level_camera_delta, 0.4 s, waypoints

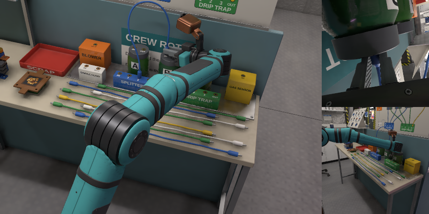R 79 703 1113, -75 22 63, -64 0 -77, 14. Camera 860, 5 67 74, 100 -7 0

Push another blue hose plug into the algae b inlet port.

R500500499500500500515
